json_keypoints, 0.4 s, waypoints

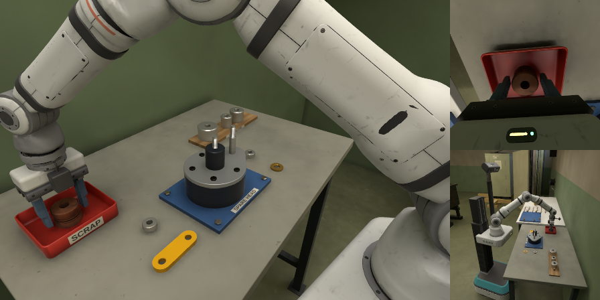R 597 361 31, 1 0 -100, 21 -98 0, 63. Base. Camera 73 395 432, 64 -57 -52, -66 -75 2
{"arm": {"points": [595.8, 360.8, 150.9, 587.9, 401.7, 31.0, 605.7, 320.6, 30.9]}, "base": [0.0, 0.0, 0.000]}

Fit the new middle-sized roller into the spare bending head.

{"arm": {"points": [594.7, 360.9, 159.2, 586.8, 402.2, 39.3, 604.8, 320.3, 39.2]}}
